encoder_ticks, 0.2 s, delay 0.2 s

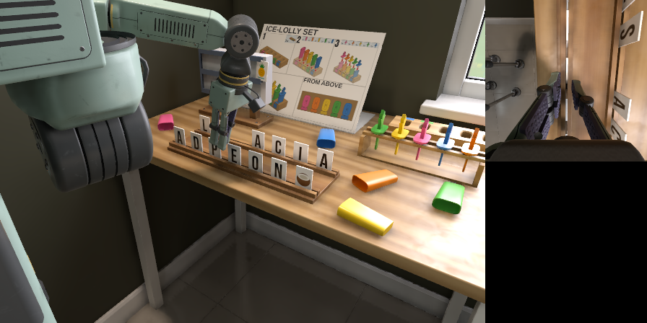R joints -87 109 91 125 84 90 39, 569 214 78, -6 25 -97, 97 23 0, 17. Torso joints 605. Camera 123 -398 426, 56 68 -48, 76 -65 -2
1059,3291,3085,3476,3007,3067,2493,17,605

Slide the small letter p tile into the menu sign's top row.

1067,3276,3116,3481,3036,3052,2482,17,605
